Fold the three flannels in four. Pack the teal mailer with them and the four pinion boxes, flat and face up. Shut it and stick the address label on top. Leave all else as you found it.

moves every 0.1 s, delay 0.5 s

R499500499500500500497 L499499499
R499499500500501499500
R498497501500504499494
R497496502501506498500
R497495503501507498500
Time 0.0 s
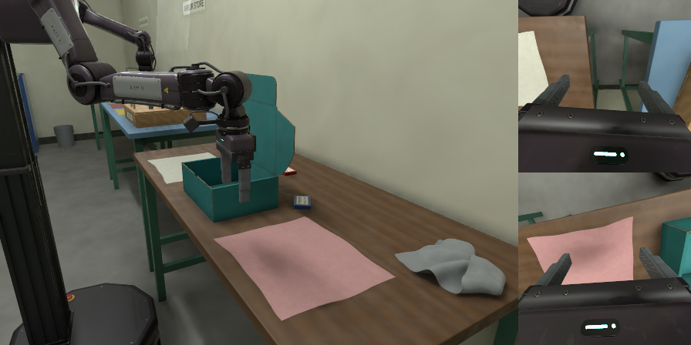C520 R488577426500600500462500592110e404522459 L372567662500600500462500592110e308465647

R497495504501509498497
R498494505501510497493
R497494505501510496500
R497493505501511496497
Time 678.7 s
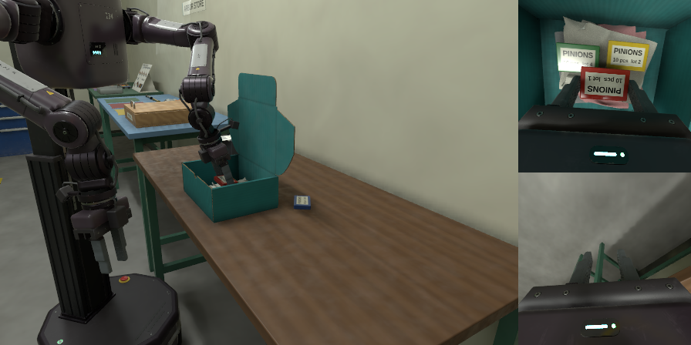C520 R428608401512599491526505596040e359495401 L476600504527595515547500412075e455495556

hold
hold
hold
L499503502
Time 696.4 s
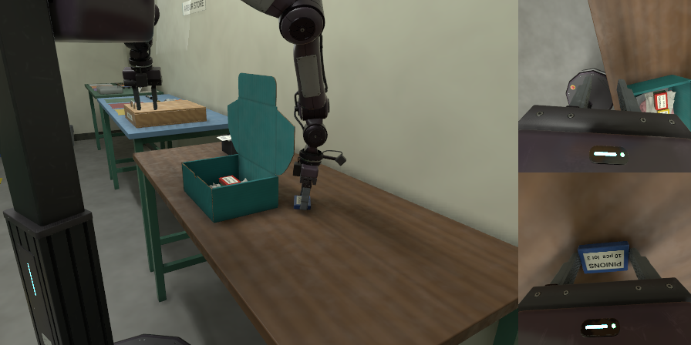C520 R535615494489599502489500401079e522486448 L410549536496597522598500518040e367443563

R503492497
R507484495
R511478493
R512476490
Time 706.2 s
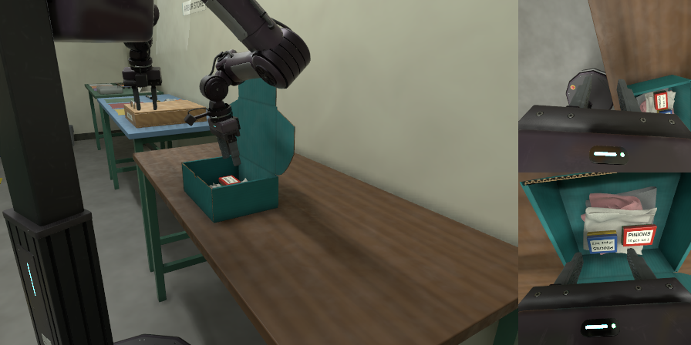C520 R481582496519598510452500588070e512508429 L409550536496597522598500518040e367443563

B492516462
B490521449
B488525439
B487528434
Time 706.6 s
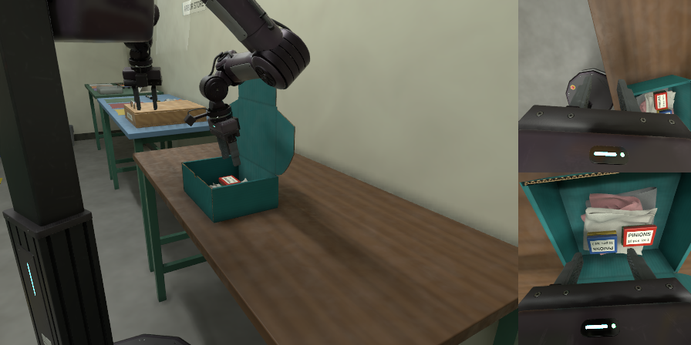C520 R481582496519598510453500588070e511508429 L410550536496597522598500518040e367443563

B487528432
B487527435
B488524441
B491520452
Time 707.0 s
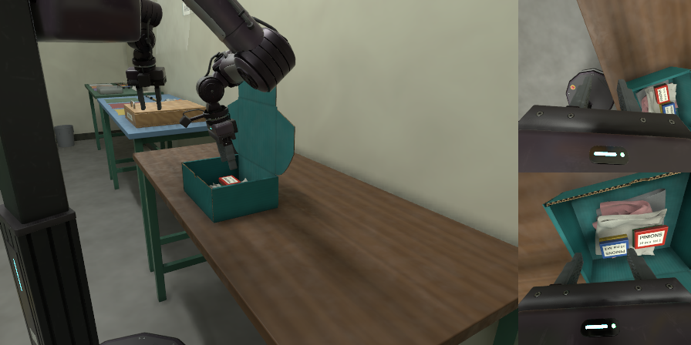C520 R479582487520598508464500593070e503508419 L414549536499597522600500505040e373443568

B494514465
B496507481
hold
hold
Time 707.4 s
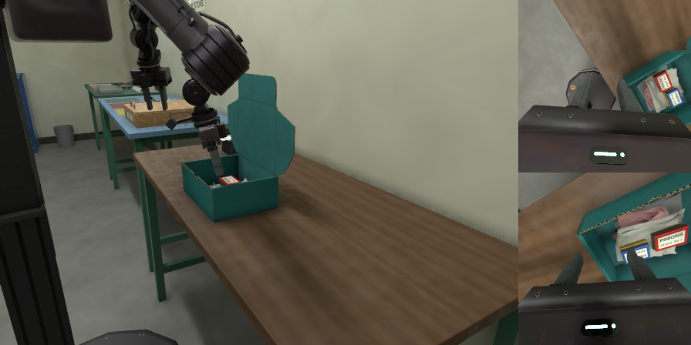C520 R473582474521598504484500599070e483508403 L419549535503597522599500484040e387443574

hold
hold
hold
hold
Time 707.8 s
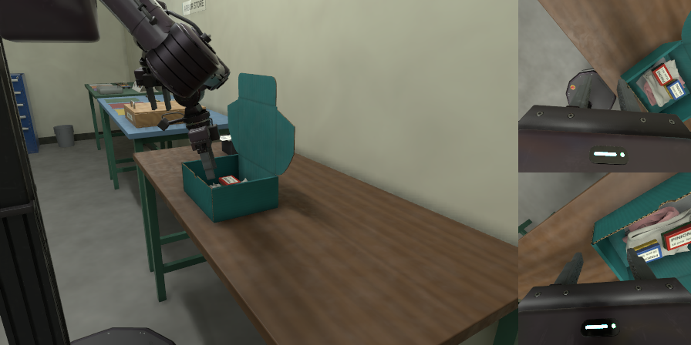C520 R470582469521598502493500600070e471508395 L422550535505597522597500475040e395443577

hold
hold
hold
R502497497501497499496 L501499503498499500500
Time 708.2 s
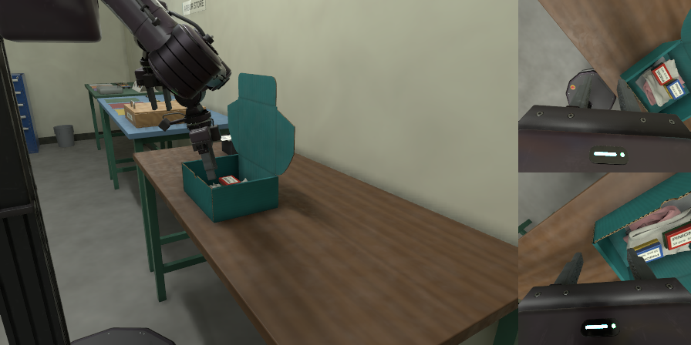C520 R471582469521598502493500600070e471508395 L422549534505597522597500476040e395443577

R505495495502494499500 L503498507496497499500
R506494493503491499495 L505497510495496499500
R508492493504489498495 L506497512494496499500
R510491491504488498500 L507497514493495499500e466507509
R511491490504487498495 L508497516492495498500e463512508
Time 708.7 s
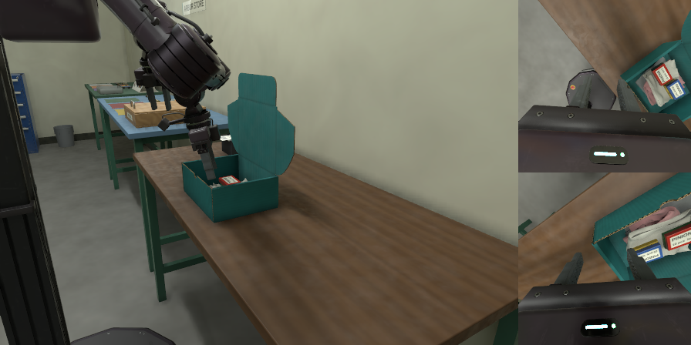C520 R470582469521598502493500600070e471508395 L422549534505597522597500476040e394443577

R512490490505486498500 L509497517491494498500
R512489490505485498494 L510497518490494499500
R513489489505484497500 L511496518490494499500
R514488489506483497497 L511496518490493498500
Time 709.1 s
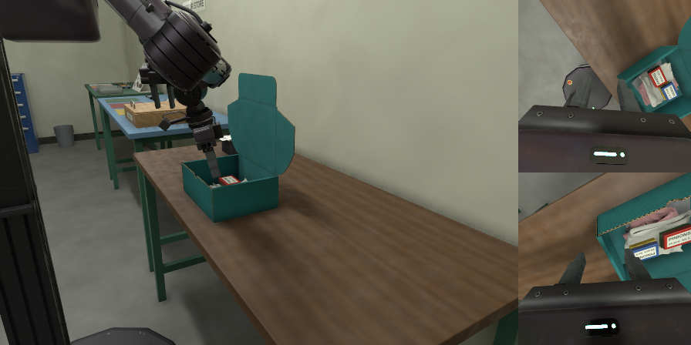C520 R473579466523597508480496598062e472504386 L424549539505599515598498481040e384443580

R514488489506483497500 L512496517490493498500
R513488489505483497496 L512497517490493498500
R513488490505483497500 L513497516490493498500
R514488491506483497496 L513497514491493499500
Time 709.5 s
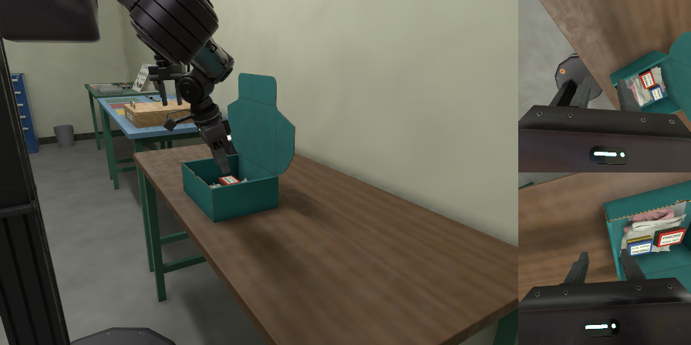C520 R479575462523595519459491591051e473493373 L429548547506600501599494490040e369447583

R513488492505484497500 L514497513491494499500
R513488493505485498500 L514497512490494498500
R513488494505485498500 L514498512490493498500
R513487495505486498500 L516498512489492498500
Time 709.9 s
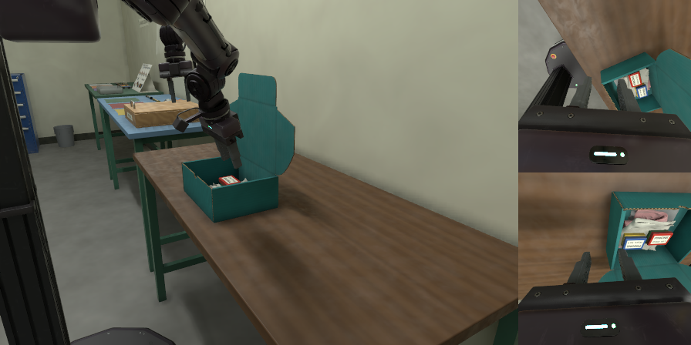C520 R485570457520592533437487576044e471481361 L435546555509599486600491502040e363448583

R515486497505486498500 L516497512489492498500
R518485497504485497500 L516497512489493498500e513501500
R519485498504485497500 L516498512489493498500
R521485498505485498500 L517497512490493498500
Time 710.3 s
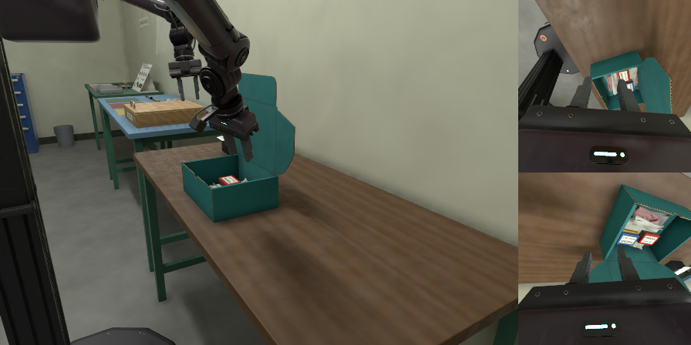C520 R491565454514588544420484557040e468472355 L441545561513595472599490513040e363449583

R521484499505485498500 L516497510490493499500
R521484500505485497500 L515497509491494499500
R521485500505485497500 L514498508492494498500
R520486501504485498500 L512498507493495498500
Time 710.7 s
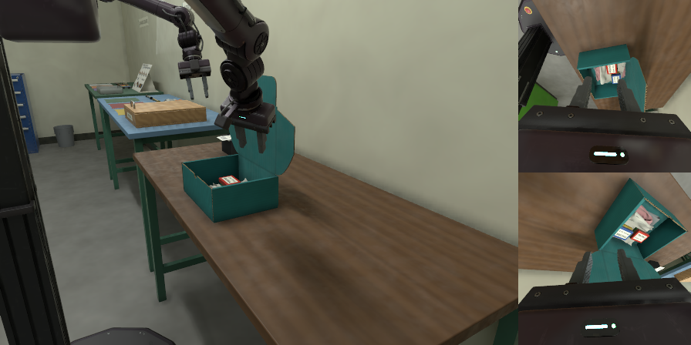C520 R498559452506585553408484536040e467468353 L449544566519589458596492526040e367451583

R520486502504486498500 L512501503493496499500
R519487503504486498500 L515503499494496499500
R518490503504487498500 L516507494495496499500
R517491504504488498500 L515509491496496499500
